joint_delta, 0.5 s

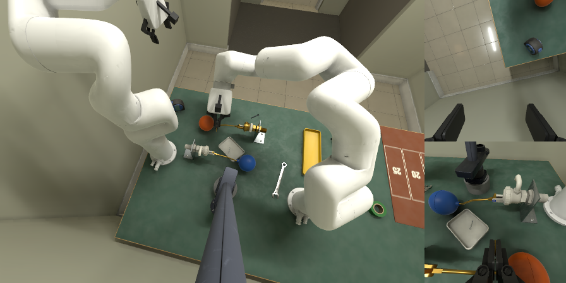R joints 44 42 12 85 23 90 -144, 249 126 101, -72 -15 -68, -20 98 0, 2. L joints -42 -10 21 117 8 71 -123, 477 463 289, 5 -7 -100, -99 14 -6, 89. Camera -106 20 783, 36 13 -92, 34 -94 0

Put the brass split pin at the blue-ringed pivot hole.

R516373526728572375509499 L500499500501500500500500
